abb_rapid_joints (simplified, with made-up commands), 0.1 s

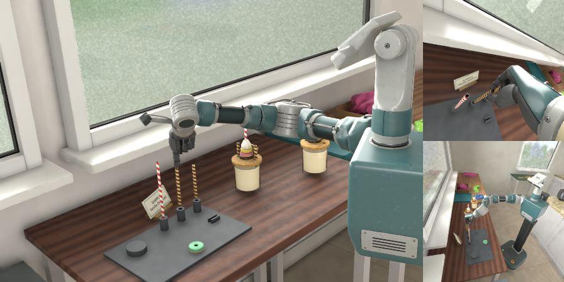R joints 84 33 -71 84 41 -110 98, 660 -201 206, 10 0 -99, 50 -86 5, 0, tips 15 36 124, 16 59 125, 6 44 73, -10 40 65, -21 39 58. Torso joints 660. Base. Camera -36 1010 816, 40 -84 -37, -91 -41 -6
MoveAbsJ [83.7,33.4,-70.9,84.3,40.8,-109.5,97.6], v10, fine, tool0;
g_MoveTo 0.0;
Set_thumb [14.9,36.4,124.2];
Set_index [15.7,59.0,125.0];
Set_middle [5.9,43.9,72.6];
Set_ring [-9.9,40.0,64.6];
Set_little [-21.3,39.4,58.1];
Set_torso [659.9];
Set_base [0.0,0.0,0.0];

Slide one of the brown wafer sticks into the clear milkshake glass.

MoveAbsJ [83.8,33.5,-70.9,84.4,40.9,-109.6,97.7], v10, fine, tool0;
Set_thumb [15.8,38.4,124.1];
Set_index [15.7,58.5,124.5];
Set_middle [5.8,43.5,72.9];
Set_ring [-10.0,40.1,64.4];
Set_little [-20.8,39.3,58.6];
